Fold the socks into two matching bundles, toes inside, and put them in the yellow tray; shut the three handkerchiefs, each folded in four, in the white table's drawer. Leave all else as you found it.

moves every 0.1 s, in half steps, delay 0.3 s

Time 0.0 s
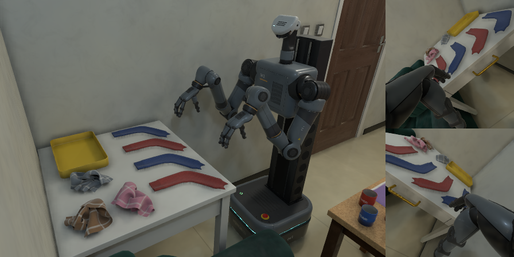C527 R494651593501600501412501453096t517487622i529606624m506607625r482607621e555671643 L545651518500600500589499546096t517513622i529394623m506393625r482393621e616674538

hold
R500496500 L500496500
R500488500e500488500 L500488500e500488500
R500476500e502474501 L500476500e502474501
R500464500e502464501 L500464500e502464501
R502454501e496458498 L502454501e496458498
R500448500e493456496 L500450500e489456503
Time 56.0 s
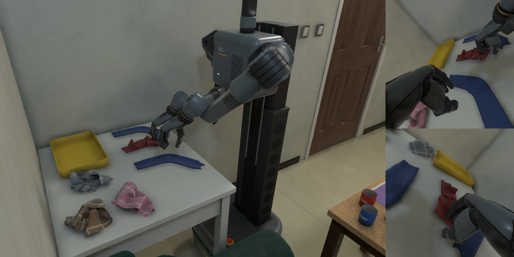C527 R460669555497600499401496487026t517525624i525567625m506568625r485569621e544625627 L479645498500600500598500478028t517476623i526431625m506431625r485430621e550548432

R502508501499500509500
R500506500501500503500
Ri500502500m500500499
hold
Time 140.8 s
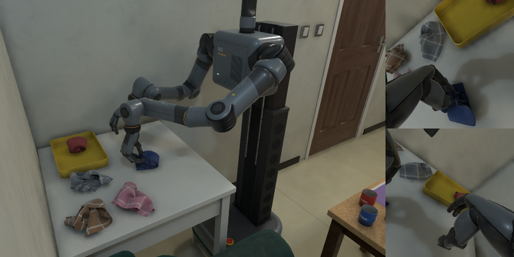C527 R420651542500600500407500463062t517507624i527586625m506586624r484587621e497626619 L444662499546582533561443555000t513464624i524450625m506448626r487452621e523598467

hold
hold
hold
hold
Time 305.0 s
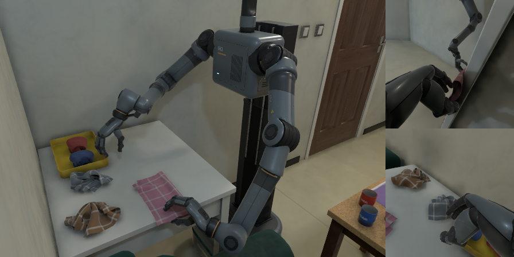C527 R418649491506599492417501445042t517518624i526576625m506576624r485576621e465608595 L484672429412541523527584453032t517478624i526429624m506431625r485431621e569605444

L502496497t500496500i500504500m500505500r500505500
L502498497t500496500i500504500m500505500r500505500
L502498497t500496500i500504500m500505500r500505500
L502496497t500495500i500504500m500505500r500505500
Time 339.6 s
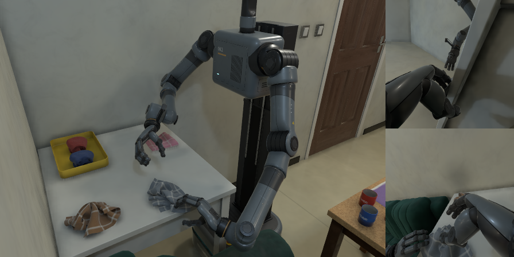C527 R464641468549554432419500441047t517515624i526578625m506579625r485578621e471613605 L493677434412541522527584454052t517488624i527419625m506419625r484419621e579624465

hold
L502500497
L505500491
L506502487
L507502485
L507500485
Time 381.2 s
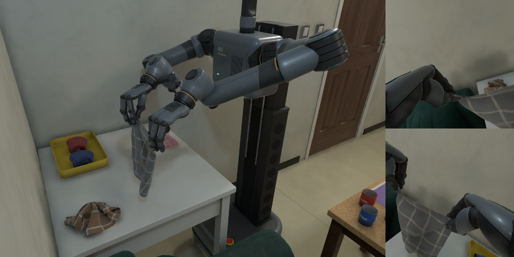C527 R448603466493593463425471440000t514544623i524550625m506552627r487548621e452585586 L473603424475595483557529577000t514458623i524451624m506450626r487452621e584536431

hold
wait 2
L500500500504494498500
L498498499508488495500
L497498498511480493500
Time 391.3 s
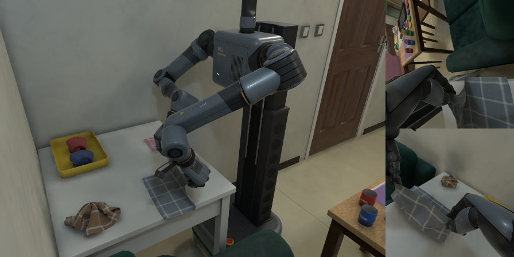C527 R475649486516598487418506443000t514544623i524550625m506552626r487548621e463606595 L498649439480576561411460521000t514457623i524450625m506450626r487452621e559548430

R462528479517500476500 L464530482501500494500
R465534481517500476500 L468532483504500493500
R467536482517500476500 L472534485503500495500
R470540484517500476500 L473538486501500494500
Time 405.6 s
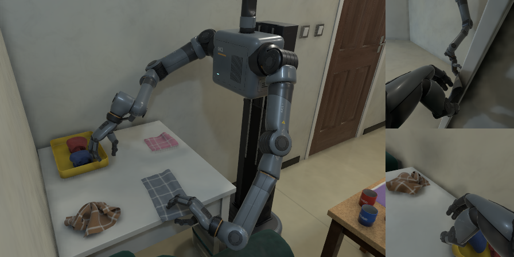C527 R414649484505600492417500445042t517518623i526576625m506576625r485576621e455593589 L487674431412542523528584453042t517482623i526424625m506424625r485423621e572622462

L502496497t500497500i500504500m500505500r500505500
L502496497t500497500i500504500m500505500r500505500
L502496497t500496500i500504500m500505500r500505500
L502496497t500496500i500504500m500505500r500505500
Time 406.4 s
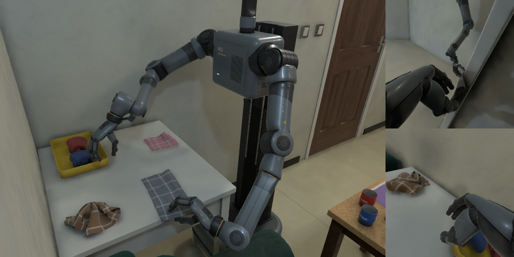C527 R414649484505600492417500445042t517518623i526576625m506576625r485576621e455593589 L487672430412542523528584453023t517475623i525434625m506437625r486436621e573622461

L502496497502500501500t500496500i500505500m500505500r500505500
Lt500496500i500505500m500505500r500505500
Lt500496500i500505500m500505500r500505500
Lt500496500i500505500m500505500r500505500
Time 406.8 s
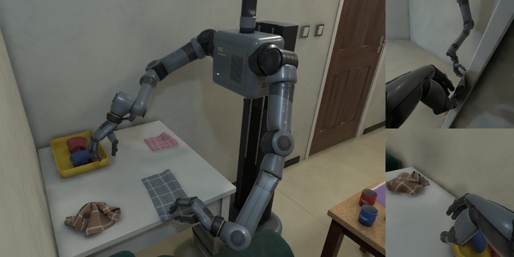C527 R414649484505600492417500445042t517518623i526576625m506576625r485576621e455593589 L488672429412542523528584453013t517470623i525439625m506442625r486442621e573622461

Lt500495500i500505500m500506500r500505500
Lt500495500i499505500m500505500r500505500
Lt500495500i499506500
Lt500494500i499506499
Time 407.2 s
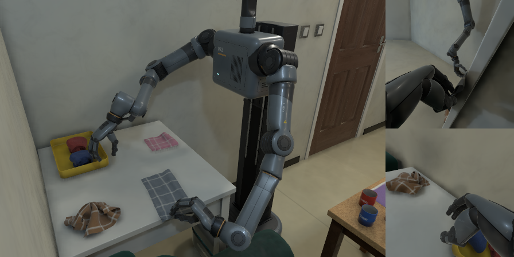C527 R414649484505600492417500445042t517518623i526576625m506576625r485576621e455593589 L488671429412541523528584454004t517466623i524444625m506448625r487447621e573622461

Lt500496499i500503499r500501500
Lt502481494i499511496m500507497
Lt504467486i498518492m500511494
Lt506458478i498523488m500514492
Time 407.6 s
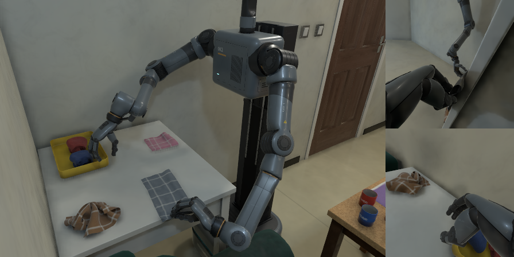C527 R414649484505600492417500445042t517518623i526576625m506576625r485576621e455593589 L488671429412541523528584454000t517465625i524449625m506450626r487452621e573622461

hold
hold
hold
Lm500513492
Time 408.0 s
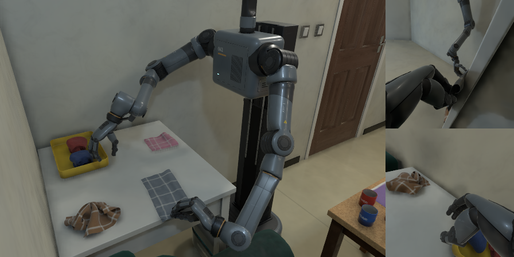C527 R414649484505600492417500445042t517518623i526576625m506576625r485576621e455593589 L488671428412542523528584454000t517464625i524449625m506450626r487452621e573622461

hold
Lt506464480
hold
hold
hold
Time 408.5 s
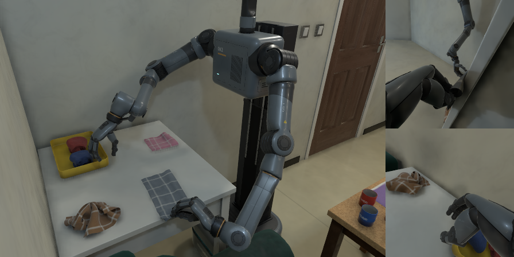C527 R414649484505600492417500445042t517518623i526576625m506576625r485576621e455593589 L488671429412541523528584454000t516460623i524448625m506451626r487452621e573622461

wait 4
L500488500
L500476500497500498500
L498462503489502495500
L498454508480504490500
L495452516475504487500
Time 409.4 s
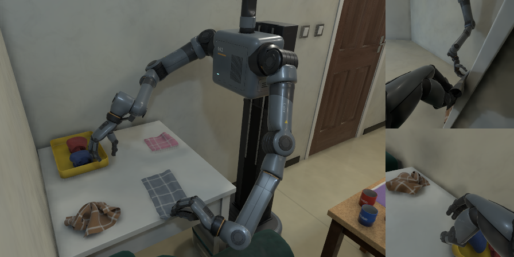C527 R413649484505600492417500445042t517518623i526576625m506576625r485576621e455593589 L488669429412542523528584453000t516459623i524448625m506451626r487452621e577622461

L491454523473504486500
L488456528473504486500
L487458529473502486500
L486458531472500485500
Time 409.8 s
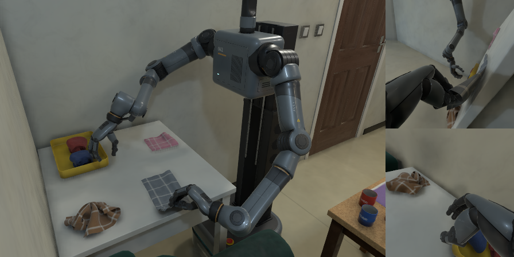C527 R414649484505600492417500445042t517518623i526576625m506576625r485576621e455593589 L486659432418554517534571438000t515459623i524448625m506450626r487452621e591620460

L483460534471500487500
L483464539472500488500
L481470542473500486500
L481480542473500486500
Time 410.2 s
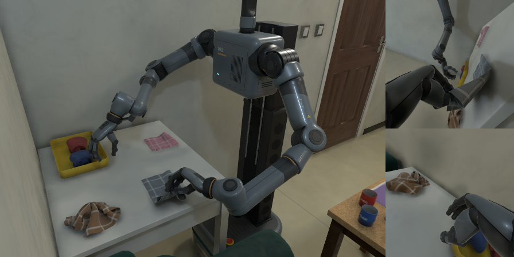C527 R414649484505600492417500445042t517518623i526576625m506576625r485576621e455593589 L484652437424565506540554426000t515459623i524448625m506450626r487452621e598616457

L479490541473500486500
L479496541473500486500e493468470
L481498542473502486500
L482500545472502485500
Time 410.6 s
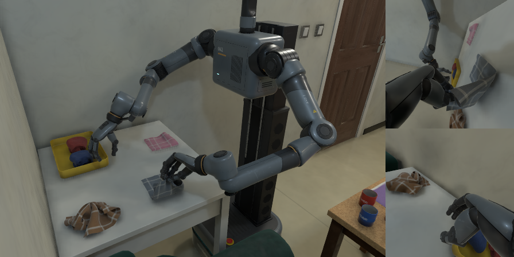C527 R414649484505600492417500445042t517518623i526576625m506576625r485576621e455593589 L479647447432573489545530416000t515459623i524449625m506450626r487452621e603607450

R500500500 L480502544472500485500
L480502544473500486500
L480504544474500484500
L482508541474500484500
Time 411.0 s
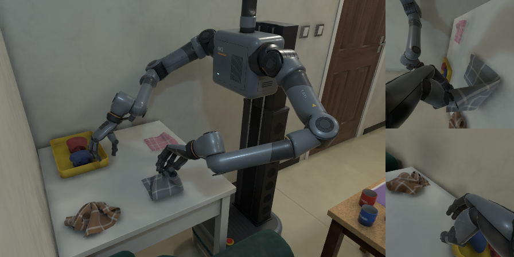C527 R414649484505600492417500445042t517518623i526576625m506576625r485576621e455593589 L475647456441576473547506412000t515458623i524449625m506449626r487452621e597597441

L484512537473500483500
L484518537473500483500
L482526536472500485500
L483534534472500485500
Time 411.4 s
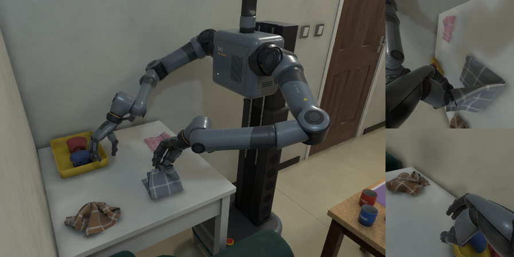C527 R414649484505600492417500445042t517518623i526576625m506576625r485576621e455593589 L472649463448575460547485413000t514458623i524449625m506449627r487452621e588592436

L484536533473500486500
L489532526480498487500
L491522518485498491500
L496510510491500495500
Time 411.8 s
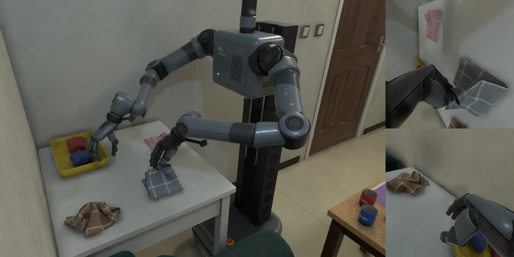C527 R414649484505600492417500445042t517518623i526576625m506576625r485576621e455593589 L468655470456570444543462418000t514458622i524449625m506449627r487452621e576598438

hold
hold
hold
hold
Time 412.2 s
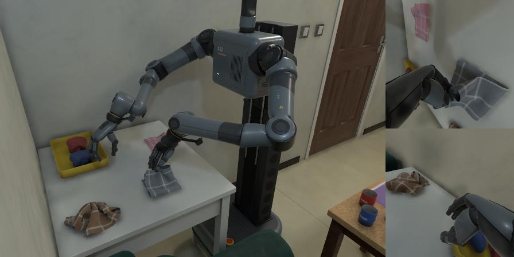C527 R413649484505600492417500445042t517518623i526576625m506576625r485576621e455593589 L467659473461567437542452423000t514458622i524449625m506448627r487452621e568602441

L496510510492500502500
L494518517485500505500
L494520522482500506500
L494518522482500506500e479514515
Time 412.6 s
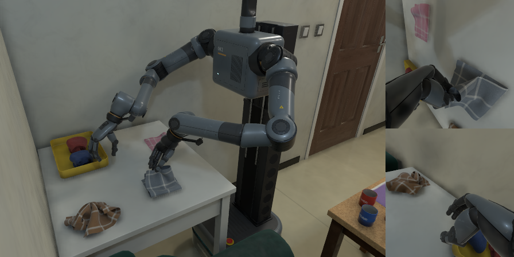C527 R414649484505600492417500445042t517518623i526576625m506576625r485576621e455593589 L467659473461566436542451423000t514458622i524449625m506448627r487452621e568602441

L494518522482500506500e471504508
L493516519485500505500e467494503
L495510511491498504500e477494502
hold
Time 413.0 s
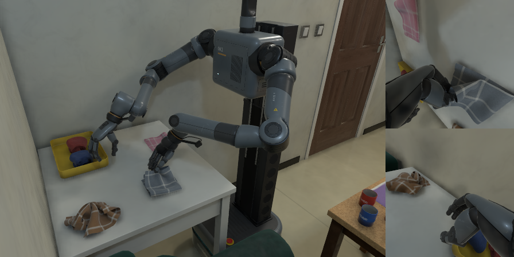C527 R414649484505600492417500445042t517518623i526576625m506576625r485576621e455593589 L465664478458554428544443431000t514458622i524449625m506448627r487452621e562605445

hold
hold
hold
hold
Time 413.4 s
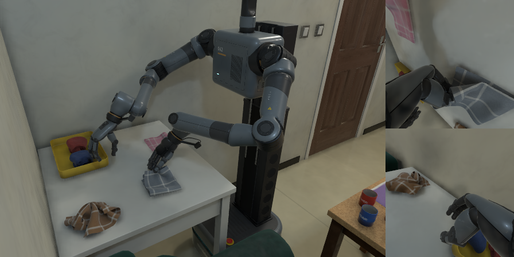C527 R414649484505600492417500445042t517518623i526576625m506576625r485576621e455593589 L465665479458551425546441434000t514458622i524449625m506448627r487452621e559605445

L500500500t508467482i498524488
Lt506477489i499515493m500508494r500495500
Lt503499498i500497499m500494497r499487501
Lt503515501i501485499m500487499r498483500
Lt503519501i502483499m500488497r499488500
L500500500t502519502i502484499m500487499r499491499
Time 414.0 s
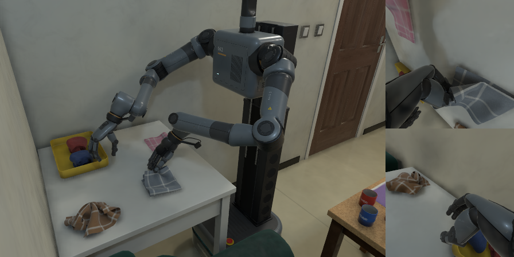C527 R414649484505600492417500445042t517518623i526576625m506576625r485576621e455593589 L465665479457551425546441434000t514458622i524448625m506448627r487452621e559605445

Lt500508501i501493500m500494500r500495500
Lt500501501i500499501
Lr500498500
Li500502500
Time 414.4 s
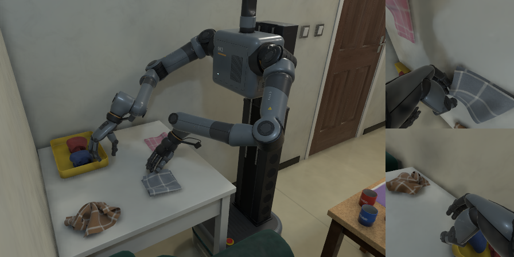C527 R414649484505600492417500445042t517518623i526576625m506576625r485576621e455593589 L465665479457551425546441434024t517474623i525432624m506435624r486436621e560605445

hold
hold
hold
hold
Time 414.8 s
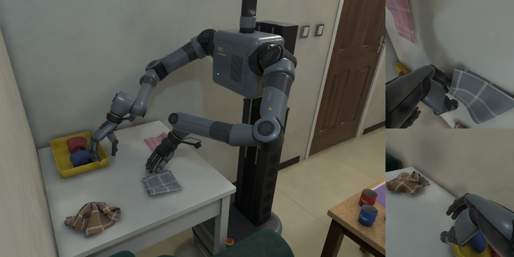C527 R414649484505600492417500445042t517518623i526576625m506576625r485576621e455593589 L465665479457551425546441434026t517475624i525432624m506432625r486432621e560605445

L499492506502500497500
L498484515506500494500
L495474523509500494500
L494468525512498491500
L496464518521496489500
L498464511527494491500
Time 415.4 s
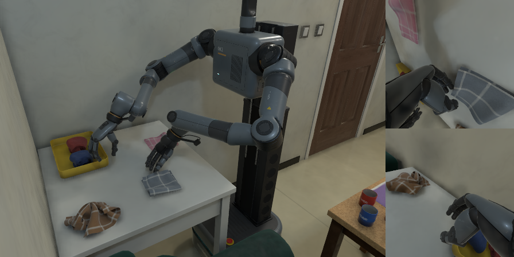C527 R414649484505600492417500445042t517518623i526576625m506576625r485576621e455593589 L464662482459555427544442432026t517475624i525432624m506432625r486432621e558604445

L501466503530492493500
L500468500530490493500
L498470499530488493500
L498472499530490493500
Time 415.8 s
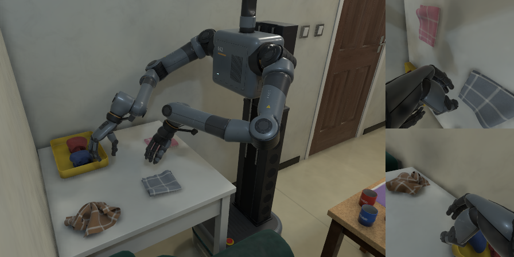C527 R414649484505600492417500445042t517518623i526576625m506576625r485576621e455593589 L464656485465568436543450424026t517475624i525432624m506432625r486432621e556603445

L500478500526492495500
L501484498518494497500
L501492498e501494494
hold
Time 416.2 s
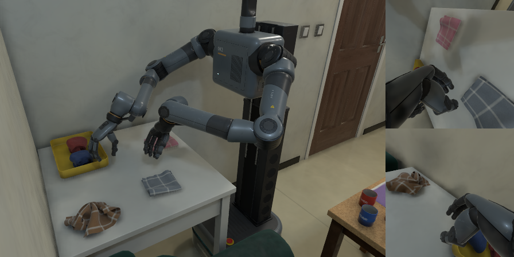C527 R414649484505600492417500445042t517518623i526576625m506576625r485576621e455593589 L464649486475584452547468418026t517475624i525432624m506432625r486432621e559602444

L498500499500500500500
L499500502
hold
hold
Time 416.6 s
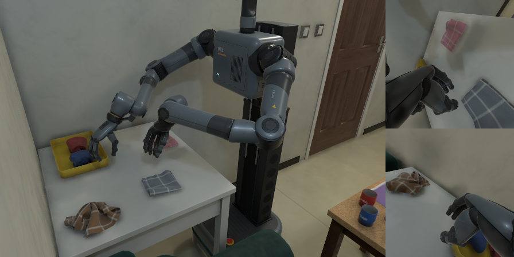C527 R414649484505600492417500445042t517518623i526576625m506576625r485576621e455593589 L464648486476586455548470417026t517475624i525432624m506432625r486432621e559601443

L505502489506498499500t499505499i500495500m500495499r500495500
L510506476512498496500t499510499i501489500m500490499r499489500
L516512463519496493500t500515500i501485500m500485500r499487500
L517516457525496490500t500512500r499489500
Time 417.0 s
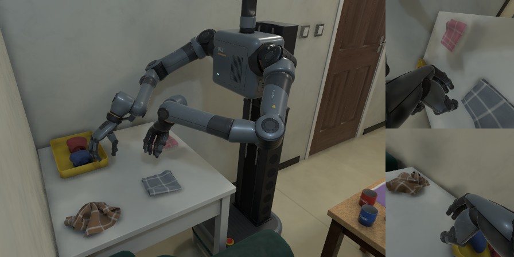C527 R414649484505600492417500445042t517518623i526576625m506576625r485576621e455593589 L464648486476586456548471417026t517475624i525432624m506432625r486432621e559601443

L516522456530494490500
L514528459529494492500m500498500
L512536465525496490500
L510542473522498490500
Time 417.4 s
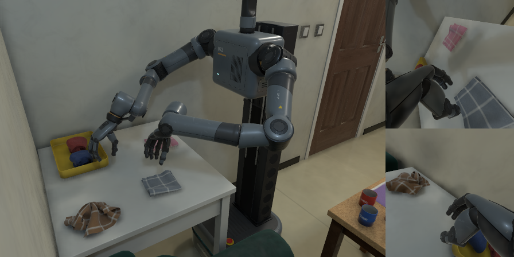C527 R414649484505600492417500445042t517518623i526576625m506576625r485576621e455593589 L468652477484595472549483415056t517489624i527417625m506417625r484417621e566602442

L507548481519498493500
L507548485515498495500
L504540490512500496500
L502530497508500498500
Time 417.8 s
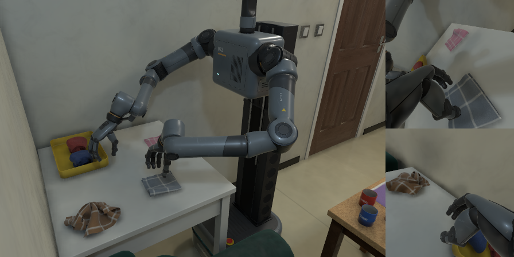C527 R414649484505600492417500445042t517518623i526576625m506576625r485576621e455593589 L470661471491599489551495414057t517490623i527417624m506416625r484417621e569606444

L501516498
L501504498501500498500
hold
L499498502
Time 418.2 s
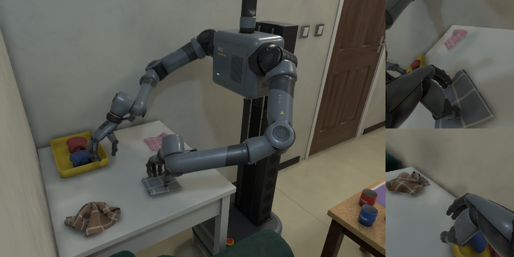C527 R414649484505600492417500445042t517518623i526576625m506576625r485576621e455593589 L471668470493600496551500414057t517490623i527417624m506416625r484417621e568609446

hold
hold
L500504500
L500512500
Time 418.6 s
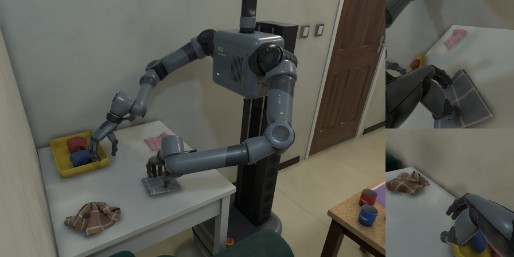C527 R414649484505600492417500445042t517518623i526576625m506576625r485576621e455593589 L471668470494600496551500414057t517490623i527417624m506416625r484417621e568609446

L500514500
L500508500
L500504500
L502504501
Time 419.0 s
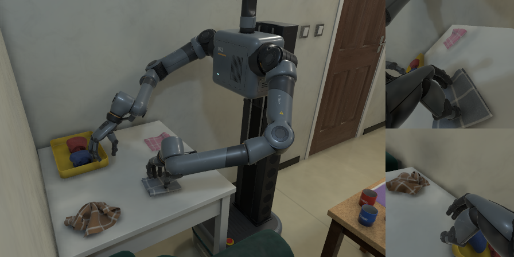C527 R414649484505600492417500445042t517518623i526576625m506576625r485576621e455593589 L471670470494600496551500414057t517490623i527417624m506416625r484417621e568609447

hold
L500504500
hold
L500502500
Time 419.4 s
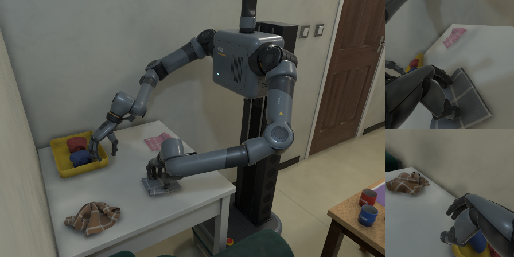C527 R414649484505600492417500445042t517518623i526576625m506576625r485576621e455593589 L471671470493600496551500414057t517490623i527417624m506416625r484417621e568609447

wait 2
L503502507
L506502518i500499501
L509502531
L512502545
L516504557
L518504565
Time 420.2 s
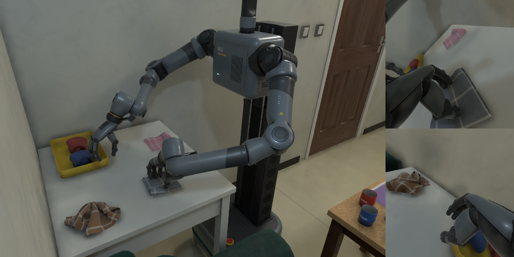C527 R414649484505600492417500445042t517518623i526576625m506576625r485576621e455593589 L471670472493600497551500414057t517490623i527417625m506416625r484417621e568610447

L520504571
L519504573
L519504573
L520504571i500499499
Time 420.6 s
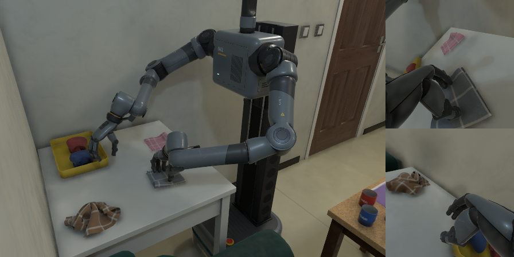C527 R414649484505600492417500445042t517518623i526576625m506576625r485576621e455593589 L475670486493600496551500414057t517490623i527417625m506416625r484417621e571611449

L520502571
L520502571i500498499
L518502570i500498500
L516502562
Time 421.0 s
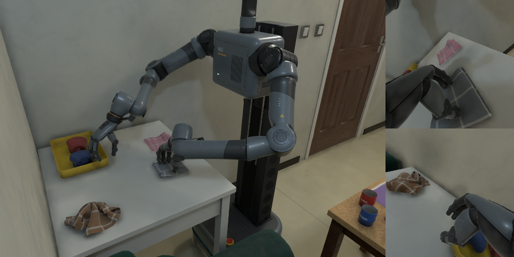C527 R414649484505600492417500445042t517518623i526576625m506576625r485576621e455593589 L478670499493600496551500414057t517490623i527417625m506416625r484417621e572613450

L513502551
L512502538
L507502523
L503502511500500500500
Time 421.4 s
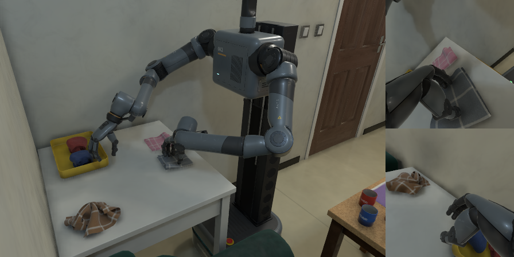C527 R414649484505600492417500445042t517518623i526576625m506576625r485576621e455593589 L483670515493600496551500414057t517490623i527416624m506416625r484417621e571616454

hold
Li500499501
hold
L500492500
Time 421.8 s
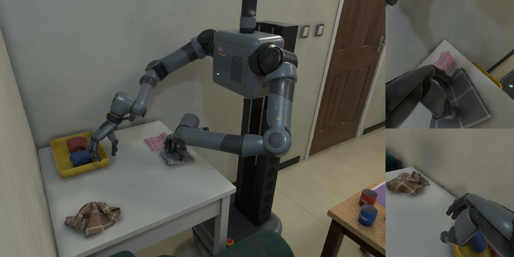C527 R414649484505600492417500445042t517518623i526576625m506576625r485576621e455593589 L484670520493600496551500414057t517490623i527416624m506416625r484417621e571617455

L500478500
L498458496
L499438494i500501499
L497430489
